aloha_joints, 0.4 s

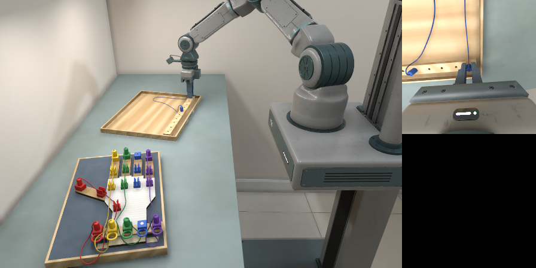R joints 74 63 40 81 -46 53 -8, 443 -467 34, -1 -1 -100, -23 -97 1, 11. Torso joints 574. Base. Camera 389 839 569, 1 -87 -49, -100 0 -1
[1.289, 1.105, 0.690, 1.408, -0.808, 0.921, -0.141, 0.10, 0.574, 0.000, 0.000, 0.000]

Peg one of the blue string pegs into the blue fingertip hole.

[1.295, 1.076, 0.699, 1.417, -0.791, 0.939, -0.147, 0.00, 0.574, 0.000, 0.000, 0.000]
